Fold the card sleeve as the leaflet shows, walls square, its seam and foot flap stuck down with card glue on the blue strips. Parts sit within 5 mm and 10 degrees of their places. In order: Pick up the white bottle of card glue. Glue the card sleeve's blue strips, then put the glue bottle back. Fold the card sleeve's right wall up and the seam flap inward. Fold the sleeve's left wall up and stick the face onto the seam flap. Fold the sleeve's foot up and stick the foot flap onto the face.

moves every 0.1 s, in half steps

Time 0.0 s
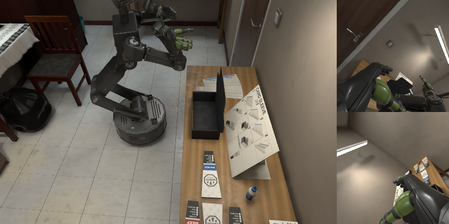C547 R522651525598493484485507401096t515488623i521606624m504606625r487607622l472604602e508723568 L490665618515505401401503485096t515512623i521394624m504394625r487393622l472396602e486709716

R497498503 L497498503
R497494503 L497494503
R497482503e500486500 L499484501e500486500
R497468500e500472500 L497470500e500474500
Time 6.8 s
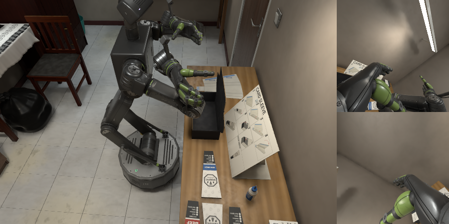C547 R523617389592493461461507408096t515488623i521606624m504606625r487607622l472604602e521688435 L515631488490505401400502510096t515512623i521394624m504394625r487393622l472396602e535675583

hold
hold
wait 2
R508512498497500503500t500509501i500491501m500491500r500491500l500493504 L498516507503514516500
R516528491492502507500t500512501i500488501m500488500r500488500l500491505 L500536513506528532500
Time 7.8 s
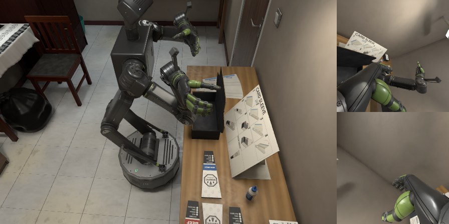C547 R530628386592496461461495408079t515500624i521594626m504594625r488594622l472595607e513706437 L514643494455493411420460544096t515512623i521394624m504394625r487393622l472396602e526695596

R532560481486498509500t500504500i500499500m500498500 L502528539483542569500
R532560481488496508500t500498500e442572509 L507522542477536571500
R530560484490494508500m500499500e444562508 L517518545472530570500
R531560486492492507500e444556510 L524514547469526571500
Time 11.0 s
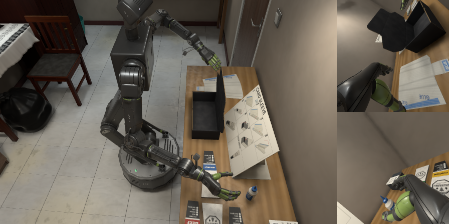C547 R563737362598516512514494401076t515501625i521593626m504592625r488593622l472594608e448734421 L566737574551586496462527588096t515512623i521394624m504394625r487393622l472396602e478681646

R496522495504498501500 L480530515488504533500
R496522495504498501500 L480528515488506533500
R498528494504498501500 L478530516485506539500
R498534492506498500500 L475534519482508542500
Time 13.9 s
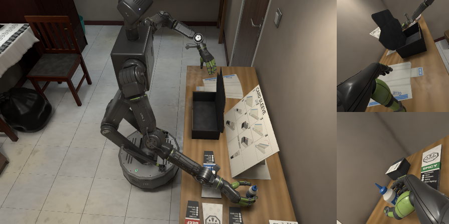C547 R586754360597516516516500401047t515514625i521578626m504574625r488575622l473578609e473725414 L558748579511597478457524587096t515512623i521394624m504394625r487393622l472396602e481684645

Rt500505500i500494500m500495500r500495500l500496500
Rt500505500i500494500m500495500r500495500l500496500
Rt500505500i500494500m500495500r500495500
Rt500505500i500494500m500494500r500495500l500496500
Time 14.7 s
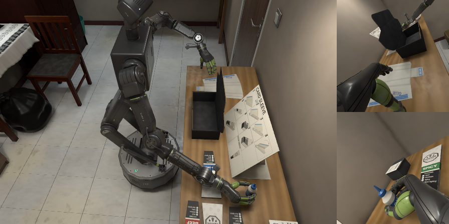C547 R585754360597516516516500401035t515517624i521566626m504568625r488565622l473568610e473725414 L557748579511597478457524587096t515512623i521394624m504394625r487393622l472396602e481684645

Rt501522496i500494498m500494499r500498499
R498494501t501519496i500492498
R496482499
R491466499m500494498
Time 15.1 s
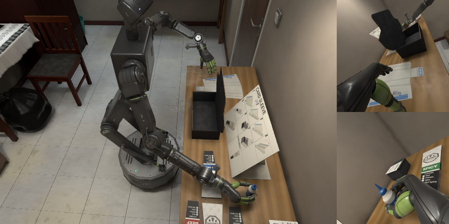C547 R585753360597517516516500401032t516521624i521568625m504567625r487566622l473563609e472725414 L558748579511597478457524587096t515512623i521394624m504394625r487393622l472396602e481684645

R482452497
R471442495500498500500
R451442491500496500500
R430446485500496500500
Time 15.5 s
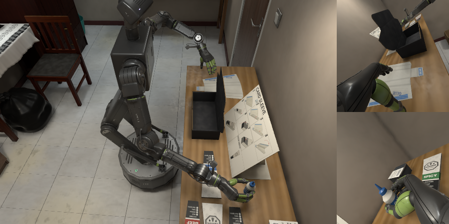C547 R579742359597517517517500401032t516521624i521568625m504567625r487566622l473563609e463727413 L558748579511597478457524587096t515512623i521394624m504394625r487393622l472396602e481684645

R413452484500494500500
R403454488500492500500
R408458503500492500500
R416462521500492500500t499517497
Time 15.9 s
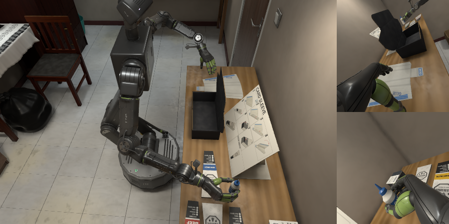C547 R560733358596518522522500402032t516521624i521568625m504567625r487566622l473563609e441723407 L557748579511597478457524587096t515512623i521394624m504394625r487393622l472396602e481684645

R428468545498490501500
R439472564498490501500e420486514
R446476581500490500500e428500532
R452480591500490500500
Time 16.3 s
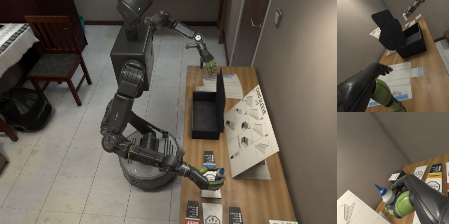C547 R546727371594519528529500404032t515520625i521568625m504567625r487566622l473563609e424721410 L557748579511597478457524587096t515512623i521394624m504394625r487393622l472396602e481684644

R455482599500488500500
R455480601500488500500
R457480598500490500500
R458482596500490500500
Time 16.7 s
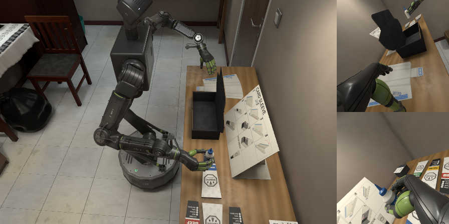C547 R538724390592520534535500406032t515520625i521568625m504567625r487566622l473563609e411723422 L557748579511597478457524587096t515512623i521394624m504394625r487393622l472396602e481684644

R464484581500490500500
R472488562500492500500
R486494534
R495498510
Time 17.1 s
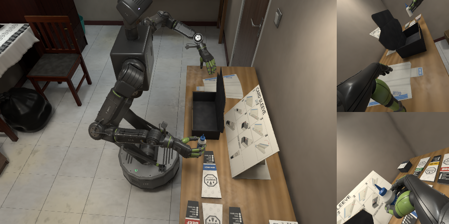C547 R530721406590521539540500408032t515520625i521567625m504567625r487566622l473563609e404723430 L557748579511597478457524587096t515512623i521394624m504394625r487393622l472396602e481684644

hold
R501500497500498500500
hold
R500498500
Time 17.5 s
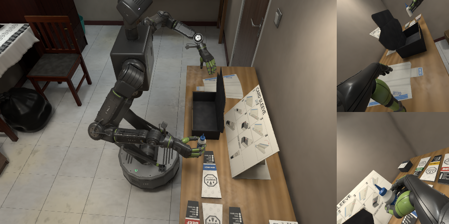C547 R530721406589521540541500409032t515520625i521567625m504567625r487566622l473563609e404722429 L557748579511597478457524587096t515512623i521394624m504394625r487393622l472396602e481684644

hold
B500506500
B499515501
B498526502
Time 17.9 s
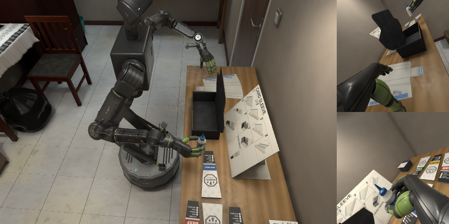C547 R530722408589521541541500409032t515520625i521567625m504567625r487566622l473563609e404722432 L557748581511597479457524587096t515512623i521394624m504394625r487393622l472396602e481684647

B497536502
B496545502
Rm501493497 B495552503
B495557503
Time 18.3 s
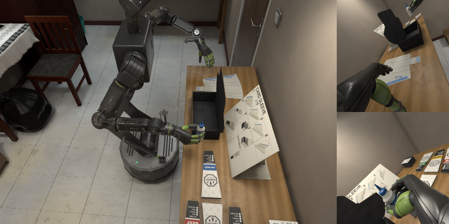C547 R531721425589521541542500409032t515520625i521567625m504567625r487566622l473563609e404722450 L557748598511597479456524587096t515512623i521394624m504394625r487393622l472396602e479684666

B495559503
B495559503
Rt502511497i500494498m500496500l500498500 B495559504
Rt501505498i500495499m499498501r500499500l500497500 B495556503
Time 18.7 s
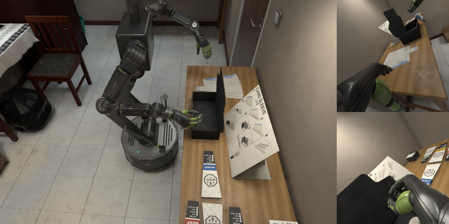C547 R531721452588521542543500410009t515536622i521560624m505561622r488564621l473563609e405722475 L555748625511597478455524586096t515512623i521394624m504394625r487393622l472396602e478684692

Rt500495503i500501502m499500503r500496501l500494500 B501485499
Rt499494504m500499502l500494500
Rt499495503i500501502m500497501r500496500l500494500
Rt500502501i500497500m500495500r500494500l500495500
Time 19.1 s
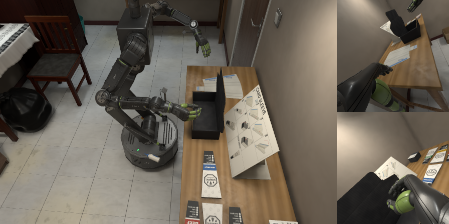C547 R530720453589520541542500409011t515533624i521560625m504559625r488560622l472556610e404719469 L555748626512597478455525586096t515512623i521394624m504394625r487393622l472396602e479684689

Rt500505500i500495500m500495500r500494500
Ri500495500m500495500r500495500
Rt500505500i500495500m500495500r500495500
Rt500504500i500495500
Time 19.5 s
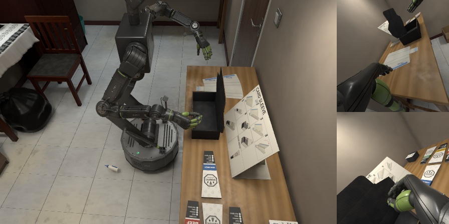C547 R531720452588521542543499410000t515538624i521554626m504553625r488553622l472553610e405723472 L555749624511597478455525586096t515512623i521394624m504394625r487393622l472396602e477684687

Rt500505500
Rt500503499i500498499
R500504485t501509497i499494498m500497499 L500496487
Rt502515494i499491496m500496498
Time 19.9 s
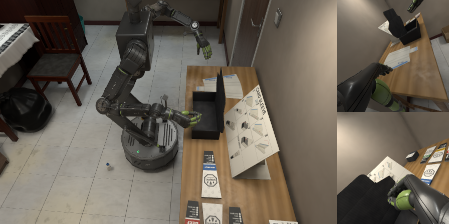C547 R531722450588521542543500410000t515541624i521552625m504550625r488551622l472553610e405722472 L556748623511597479456524586096t515512623i521394624m504394625r487393622l472396602e478684688

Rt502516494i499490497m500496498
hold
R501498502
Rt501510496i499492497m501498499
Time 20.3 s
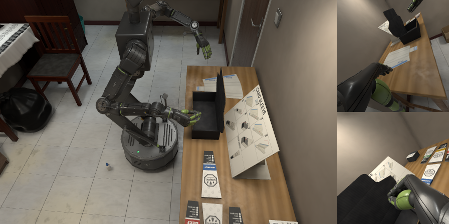C547 R531721452588521542543500410000t514544623i521551626m504549625r488551622l472553610e405723472 L555749625511597478456524586096t515512623i521394624m504394625r487393622l472396602e478684688

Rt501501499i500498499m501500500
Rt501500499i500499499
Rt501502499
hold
